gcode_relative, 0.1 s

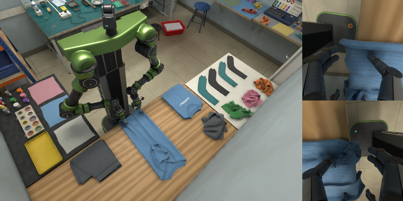R 190 -113 800, 0 0 -100, -100 -3 0, 78, tips 0 -51 145, 12 45 147, -12 44 147. L 183 63 799, 0 0 -100, 100 3 0, 70, tips 0 45 146, 12 -41 147, -12 -42 147. Base. Camera 798 -390 2160, -38 39 -84, 63 77 7

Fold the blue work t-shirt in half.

T1 G91 G1 X-3.2 Y-0.2 Z0.1 A0.0 B0.0 C0.0 S80.1
T2 G91 G1 X-2.6 Y-0.2 Z-0.5 A0.0 B0.0 C0.0 S70.6
